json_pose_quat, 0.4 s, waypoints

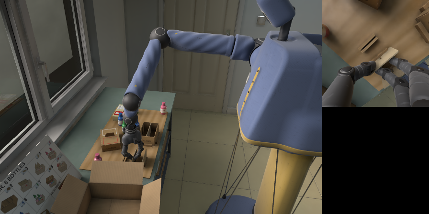R 731 127 68, 1 0 -100, -72 -69 0, 14, tips 0 -9 175, 15 46 178, -15 8 176. Base. Camera 396 1185 1060, 14 -84 -52, -99 -17 1
{"arm": {"position": [0.731, 0.127, 0.068], "rotation": [0.001, -0.920, 0.393, -0.003], "gripper": 0.014, "thumb": [0.000, -0.009, 0.175], "index": [0.015, 0.046, 0.178], "middle": [-0.015, 0.008, 0.176]}, "base": [0.000, 0.000, 0.000]}

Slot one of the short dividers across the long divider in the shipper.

{"arm": {"position": [0.731, 0.127, 0.070], "gripper": 0.000, "thumb": [0.000, -0.007, 0.174], "index": [0.015, 0.047, 0.178], "middle": [-0.015, 0.000, 0.173]}}
